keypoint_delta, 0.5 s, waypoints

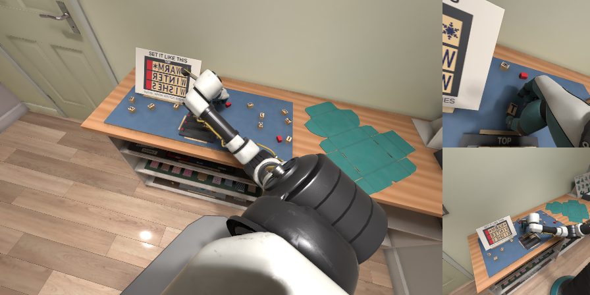R -6 530 577, -18 98 11, 53 0 85, 19, tips 15 23 124, 15 71 125, 6 43 74, -10 40 66, -21 39 59. Base. Head -47 52. Camera 567, 6 83 56, 100 -7 0

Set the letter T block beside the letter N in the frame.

R500505500504501505496501494t500505500i500496500m500500501r500500500l501501499 B500500500
